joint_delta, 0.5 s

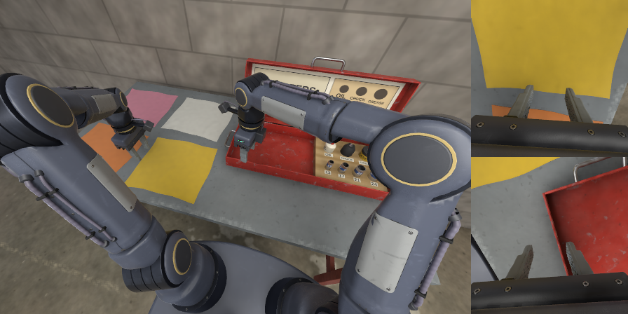R joints -36 43 13 76 -23 78 -25, 421 95 124, 0 0 -100, 98 -18 0, 52. L joints 20 13 -19 95 -13 60 -121, 363 489 55, 0 0 -100, -100 -4 0, 49. Torso joints 384. Base. Camera 44 23 591, 59 18 -79, 29 -96 0

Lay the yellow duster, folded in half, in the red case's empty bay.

R408626523366491531503500 L508515499511504472496500 B500500500
